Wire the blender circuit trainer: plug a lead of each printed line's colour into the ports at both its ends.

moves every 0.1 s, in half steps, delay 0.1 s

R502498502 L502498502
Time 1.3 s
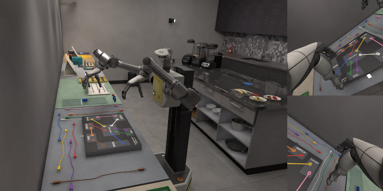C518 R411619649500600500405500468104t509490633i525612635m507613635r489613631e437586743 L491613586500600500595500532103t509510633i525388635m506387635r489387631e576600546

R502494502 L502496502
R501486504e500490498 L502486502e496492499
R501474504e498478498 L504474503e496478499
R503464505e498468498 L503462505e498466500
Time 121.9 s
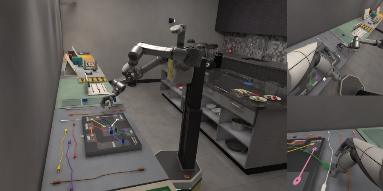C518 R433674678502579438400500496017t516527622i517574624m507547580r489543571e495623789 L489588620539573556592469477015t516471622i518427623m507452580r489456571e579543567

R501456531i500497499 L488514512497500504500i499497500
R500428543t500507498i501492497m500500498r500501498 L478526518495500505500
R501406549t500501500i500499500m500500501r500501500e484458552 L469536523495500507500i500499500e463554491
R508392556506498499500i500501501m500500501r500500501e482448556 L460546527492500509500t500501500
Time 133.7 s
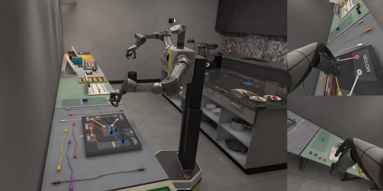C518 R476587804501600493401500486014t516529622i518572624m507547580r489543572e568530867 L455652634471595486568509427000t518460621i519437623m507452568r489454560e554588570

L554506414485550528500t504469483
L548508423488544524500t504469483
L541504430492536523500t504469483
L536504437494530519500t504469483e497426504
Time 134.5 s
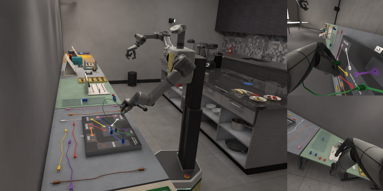C518 R476587805501600493401500486014t516529622i518572624m507547580r489543572e568531867 L472653602434575501511510401000t518460621i519437623m507452568r489454560e569557565

L558528403502536523500t504469483
L548552415503526517500t504469483
L533562441501516508500t504469483
L517556471499506504500t504469483
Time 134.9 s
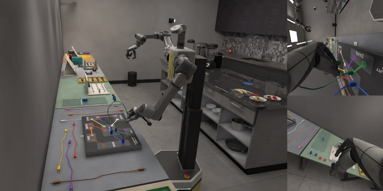C518 R476587804500600493401500486014t516529622i518572624m507547580r489543572e568531867 L483659583425563520483511402000t518460621i519437623m507452568r489454560e569563565

L506540491t504469483e479530502
L502524498t504469483
L502512500t504469483
L504504501t504469483
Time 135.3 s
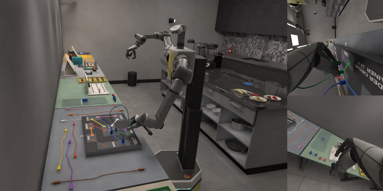C518 R476587804501600493401500486014t516529622i518572624m507547580r489543572e568531867 L485668579424562522480511403000t518460621i519437623m507452568r489454560e565570565

Lt504469483
Lt504469483
Lt504469483
Lt504469483
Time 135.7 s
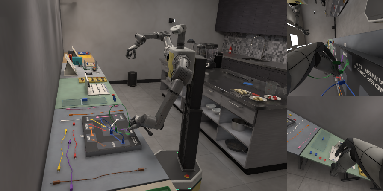C518 R476587804501600493401500486014t516529622i518572624m507547580r489543572e568531867 L485669579424562522481511402000t518460621i519437623m507452568r489454560e565570565

L502498502t504469483
L501498504t504469483
Lt504469483
Lt504469483
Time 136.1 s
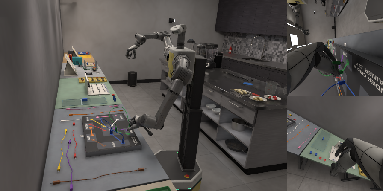C518 R476587804501600493401500486014t516529622i518572624m507547580r489543572e568531867 L485669579424562522481511402000t518460621i519437623m507452568r489454560e565570565

Lt504469483
Lt504469483
Lt504469483
L502502500498500500500t504469483
L500506498496500497500t504469483
L500510498t504469483
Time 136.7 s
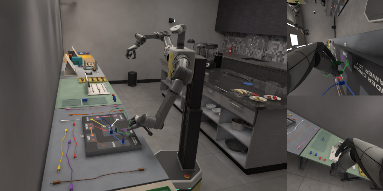C518 R476587804501600493401500486014t516529622i518572624m507547580r489543572e568531867 L485669579425562521481510402000t518460621i519437623m507452568r489454560e565571565

L502510500t504469483
L502510502t504469483
L502508502t504469483
L502506502t504469483
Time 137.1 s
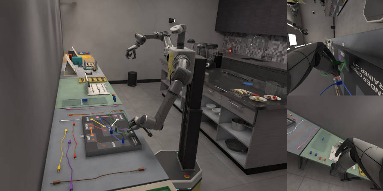C518 R476587804501600493401500486014t516529622i518572624m507547580r489543572e568531867 L485672579425563521481509402000t518460621i519437623m507452568r489454560e564572566

L502504500t504469483
L502504500t504469483
L504504501t504469483
Lt504469483
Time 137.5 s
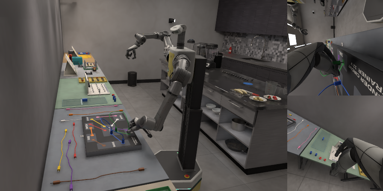C518 R476587804501600493401500486014t516529622i518572624m507547580r489543572e568531867 L485673579425563521481509402000t518460621i519437623m507452568r489454560e563573566

Lt504469483
Lt504469483
Lt504469483
Lt504469483
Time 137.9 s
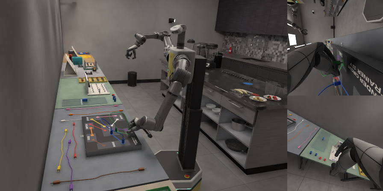C518 R476587804501600493401500486014t516529622i518572624m507547580r489543572e568531867 L485673579425563521481509402000t518460621i519437623m507452568r489454560e563573566

Lt504469483
Lt504469483
L500506502t504469483
L500514502t504469483
L500518502t504469483
L498518500t504469483
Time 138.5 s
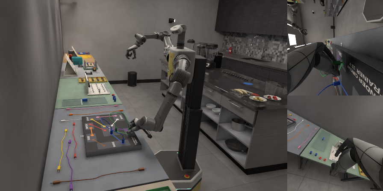C518 R476587804501600493401500486014t516529622i518572624m507547580r489543572e568531867 L485675579425563521481509402000t518460621i519437623m507452568r489454560e563575566

L500520500t504469483
L500522500t504469483
L498516500t504469483
Lt504469484
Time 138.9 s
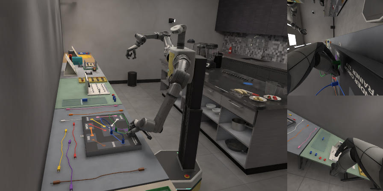C518 R476587805500600493401500486014t516529622i518572624m507547580r489543572e568531867 L484676579425563521481509402000t518459621i519437623m507452568r489454560e562577566

Lt504469484
Lt504469484
Lt504469484
L500508502t504469484
L502498502t504469484
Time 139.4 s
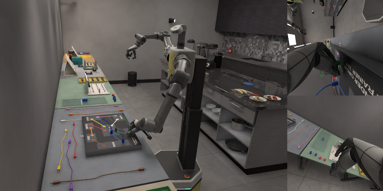C518 R476587805501600493401500486014t516529622i518572624m507547580r489543572e567531867 L484676579425563520481509402000t518459621i519437623m507452568r489454560e562577566

L502494502t504469484
L502492502t504468483
L502494502t504469483
L502498502t504469483
